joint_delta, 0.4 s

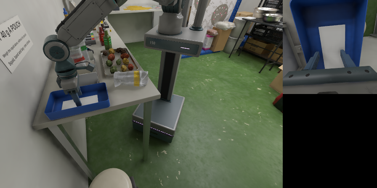R joints 3 71 -33 64 38 55 8, 678 -212 847, 0 0 -100, 73 69 0, 60. Torso joints 603. Base. Camera 938 211 1236, -68 -31 -66, -42 91 0

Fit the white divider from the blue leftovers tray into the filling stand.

R497505500489499505509528 B500500500
